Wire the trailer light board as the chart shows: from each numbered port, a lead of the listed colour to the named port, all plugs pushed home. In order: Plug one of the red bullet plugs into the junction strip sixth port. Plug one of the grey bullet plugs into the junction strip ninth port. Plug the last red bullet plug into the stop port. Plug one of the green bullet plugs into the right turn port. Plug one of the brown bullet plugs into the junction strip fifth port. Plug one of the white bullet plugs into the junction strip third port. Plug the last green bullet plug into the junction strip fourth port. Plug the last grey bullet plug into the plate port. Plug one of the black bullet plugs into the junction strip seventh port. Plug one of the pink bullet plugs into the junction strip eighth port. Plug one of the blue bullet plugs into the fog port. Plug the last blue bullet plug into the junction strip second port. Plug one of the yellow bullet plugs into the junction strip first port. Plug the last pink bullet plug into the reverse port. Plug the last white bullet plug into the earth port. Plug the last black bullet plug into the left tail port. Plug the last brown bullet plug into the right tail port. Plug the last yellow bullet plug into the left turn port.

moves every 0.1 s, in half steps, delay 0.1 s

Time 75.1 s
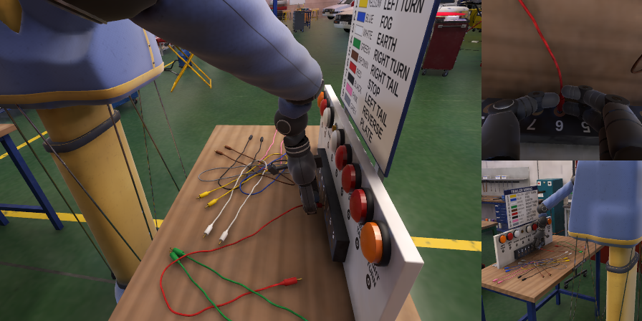C532 R537624387525597497514500599003t500485659i515509660m485512662e471486306

hold
hold
hold
R499496503t500510494i500494496m500489494
Rt500515491i500490493m500485491
R501496502
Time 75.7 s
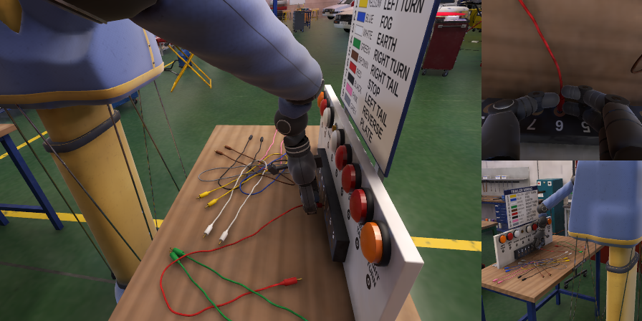C532 R537624387525597497514500599003t500485659i515508660m485512662e471486306

Ri500490493m500484491
R502496504t500517489i500488492m500482490
R504496503m500483490
R505498502t500516490i500489493
R510498502t500518488i500487491m500481489
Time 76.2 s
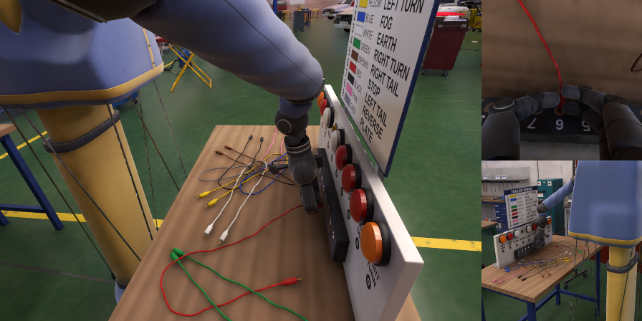C532 R537624387525597497514500599003t500485659i515508660m485512662e471486306

R514498501t500520487i500486490m500480488
R516496500t500521486i500485490m500479487e506498506
R516496500e506498506
R516496500e504496503
hold
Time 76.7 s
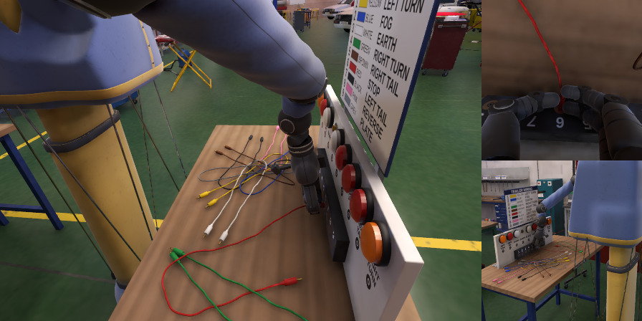C532 R539624386524597497514500599002t500485659i515507660m485513662e472486307

hold
R514498501t500514490i500492493m500486491
R511498503t500502497i500504498m500498496
R508498502t500493501i500513500m500507498
R506496503t500492501i500514500m500509498
R497496504t500492501i500511501m500509500
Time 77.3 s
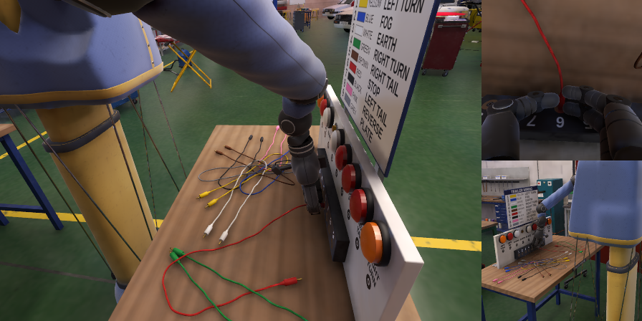C532 R540624386525597497514500599006t500484658i515512659m485513660e472485307

R491494505t500497500i500504501
R486490503m500502501
R481486503m500500501
R480482504m500499500
R480482506
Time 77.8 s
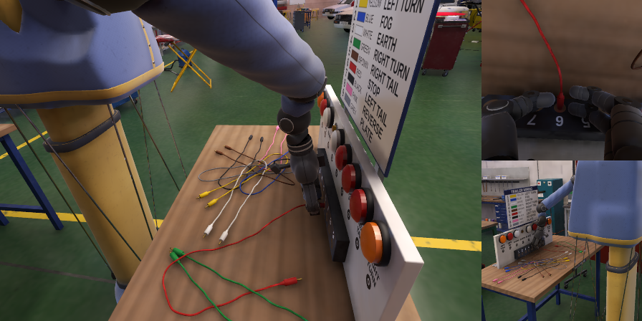C532 R538623387525597497514500599022t500477659i515521661m485522660e471485307

R485486506
R491490505
R495492503
hold
hold
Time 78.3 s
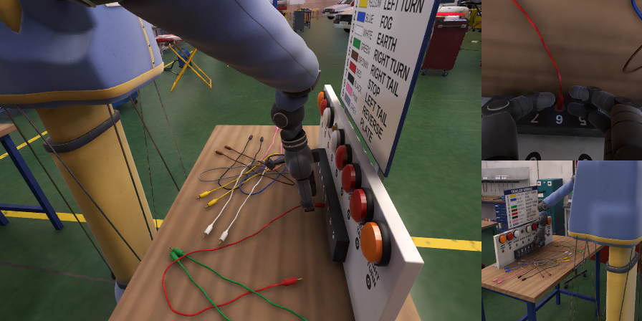C532 R535620387525597497514500599021t500477659i515521661m485521660e470483305

hold
R493496504
R489494508
R485490526
R483486552500498500500e525500521
R493486585503492501500e541504535
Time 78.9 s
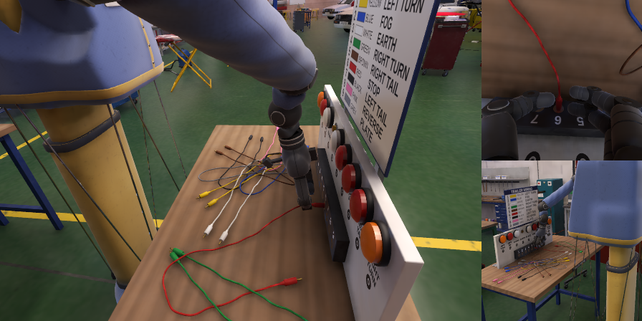C532 R533619391525597497514500599021t500477659i515521661m485521660e473483307

R509490611507488501500e553506549
R522496626510484502500e560514561
R529500627511482503500e558522566
R535506624509482504500e557524565
R535510620510484502500e553526569
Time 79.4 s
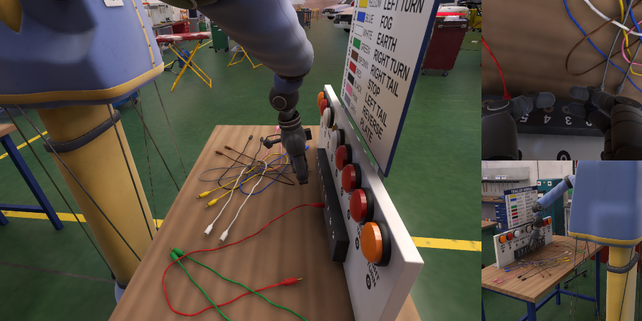C532 R536618417523597505503494600021t500477659i515521661m485521660e486486321

R532516603507488501500e546528564
R525522580505492502500e535526552
R515520549
R507514521
hold
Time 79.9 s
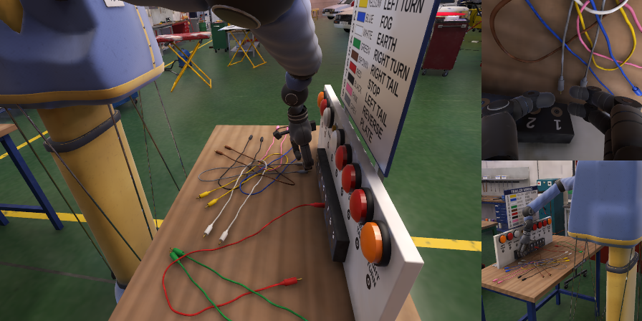C532 R544623441520597513494489599021t500477659i515521661m485521660e498491337

R496500502
hold
hold
R495504503
R489512501
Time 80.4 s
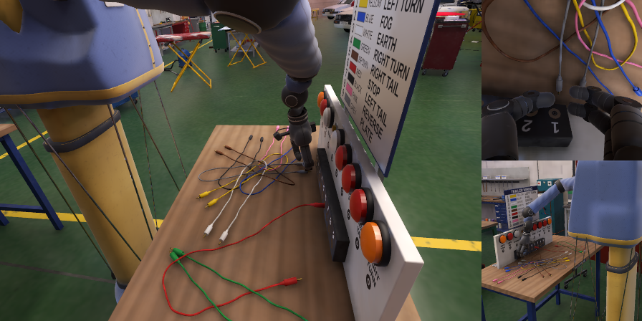C532 R544624442520597513494488599021t500477659i515521661m485521660e498493338

R482526500500498500500
R479536502
R483540502501498497500
R489534501
R494522501
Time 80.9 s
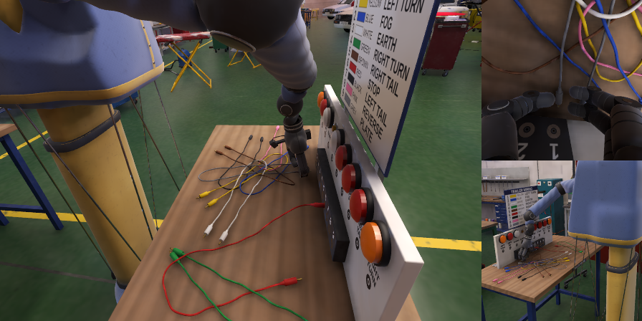C532 R541632442521597513492488599021t500477659i515521661m485521660e496498337

R498510501
R499504503
R499504503e502500504
hold
Ri500499500
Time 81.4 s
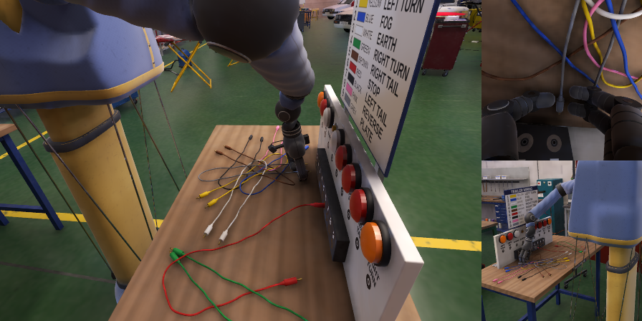C532 R540635442521597513492488599021t500478658i515521660m485521660e496500338

hold
R499504503500500500500
hold
R497502504t500499502
R497500504t500503501i500496500m500496500
Rt500504501i500495500m500495500
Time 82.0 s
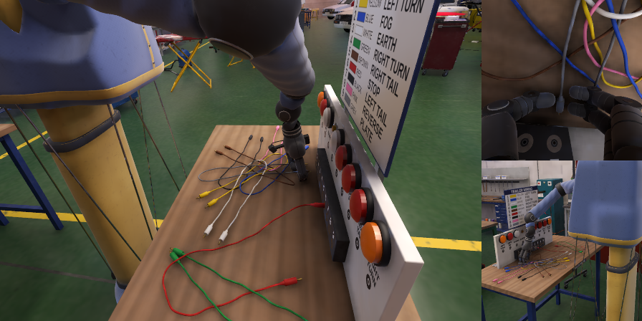C532 R540635442521597513492488599020t500478658i515521660m485521660e496500338

Ri500495500m500495500
Rt500503501i500495501m500495500
Rt500503501i500496501m500495500
Rt500503500i500496500m500495500
Rt500504500i500495500m500495500
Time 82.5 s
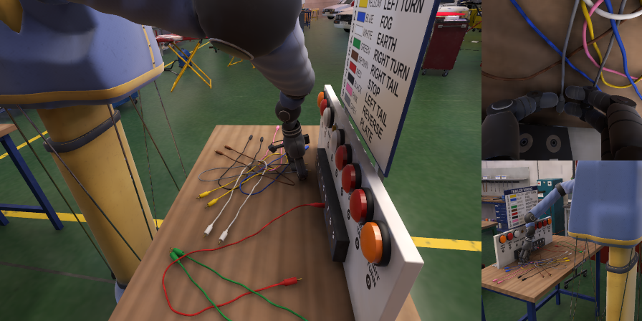C532 R540635442521597513492488599009t500483659i515515660m485514660e496500338

Rt500499500m500500499
Ri500496501
Ri500496501m500501500
Ri500496501
Ri500496501
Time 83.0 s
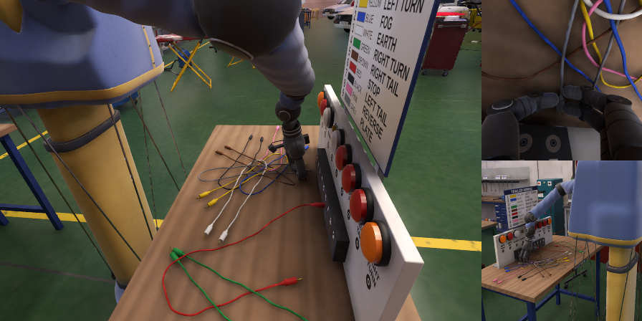C532 R540635442521597514492488599006t500483659i515510659m485513660e496500338

Ri500495501
hold
Ri500495501
Rt500503499i500499500m500497499
R500500500t500505498i500499499m500496498
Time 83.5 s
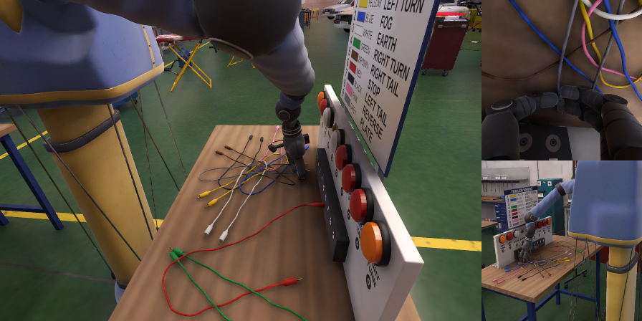C532 R540634442521597514492488599004t500483659i515506660m485514661e496500338

R500494500
R498486501
R499478503t500504498i500497499m500496498
R499472503t500505498
R499466503t500504498i500498499
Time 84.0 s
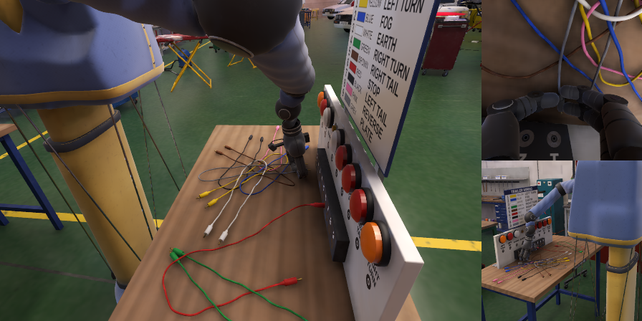C532 R540632442521597514492488599003t500484659i515506660m485513660e496498337

R496464502i500498499
R498470501
R498478501i500497499
R499486503
hold
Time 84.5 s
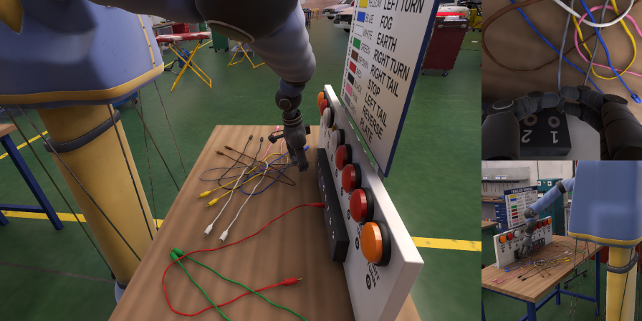C532 R540625442521597514492488599003t500484659i515506660m485513660e496494336

hold
hold
hold
hold
hold
